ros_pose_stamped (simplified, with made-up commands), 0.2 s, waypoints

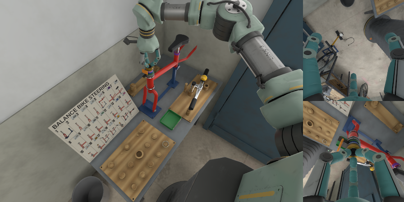R 589 -403 390, 0 0 -100, -3 -100 0, 12, tips 0 -15 146, 12 6 146, -12 7 146. L 409 349 594, 0 0 -100, 0 -100 0, 142, tips 0 82 147, 71 -41 147, -71 -41 147. Base. Camera 246 47 897, 34 -45 -82, -82 -57 -3
right_pose: {position: {x: 0.5893, y: -0.4030, z: 0.3900}, orientation: {x: 1.000, y: -0.016, z: -0.001, w: 0.000}}
right_gripper: {position: 0.0122}
right_thumb: {thumb_x: 0.0000, thumb_y: -0.0147, thumb_z: 0.1464}
right_index: {index_x: 0.0123, index_y: 0.0065, index_z: 0.1462}
right_middle: {middle_x: -0.0120, middle_y: 0.0067, middle_z: 0.1461}
left_pose: {position: {x: 0.4085, y: 0.3493, z: 0.5938}, orientation: {x: -1.000, y: 0.000, z: 0.001, w: 0.000}}
left_gripper: {position: 0.1421}
left_thumb: {thumb_x: 0.0000, thumb_y: 0.0820, thumb_z: 0.1466}
left_index: {index_x: 0.0711, index_y: -0.0410, index_z: 0.1465}
left_middle: {middle_x: -0.0711, middle_y: -0.0410, middle_z: 0.1465}
base: {forward: 0.0000, left: 0.0000, turn_left: 0.000}

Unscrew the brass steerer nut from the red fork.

right_pose: {position: {x: 0.5888, y: -0.4032, z: 0.3895}, orientation: {x: 0.955, y: -0.295, z: 0.001, w: 0.000}}
right_gripper: {position: 0.0140}
right_thumb: {thumb_x: 0.0000, thumb_y: -0.0154, thumb_z: 0.1466}
right_index: {index_x: 0.0134, index_y: 0.0072, index_z: 0.1467}
right_middle: {middle_x: -0.0131, middle_y: 0.0073, middle_z: 0.1465}
left_pose: {position: {x: 0.4086, y: 0.3492, z: 0.5937}, orientation: {x: -1.000, y: 0.000, z: 0.001, w: 0.000}}
base: {forward: -0.0001, left: -0.0001, turn_left: 0.000}
